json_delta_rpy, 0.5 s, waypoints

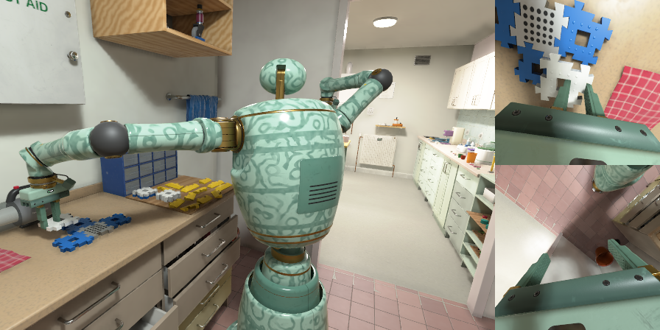R 326 -467 328, 0 0 -100, 0 100 0, 110. L 280 728 57, 0 -2 -100, -63 78 -1, 27. Base. Camera -662 593 445, 83 -50 -24, -51 -86 4

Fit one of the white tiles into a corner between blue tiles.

{"right": {"position": {"x": 0.2, "y": -0.1, "z": -0.2}}, "left": {"position": {"x": -7.4, "y": 10.3, "z": -21.4}, "rotation": {"roll": 0.4, "pitch": 0.1, "yaw": 0.0}, "grip": 0.12}, "base": {"forward": 0.0, "left": 0.1, "turn_left": 0.0}}
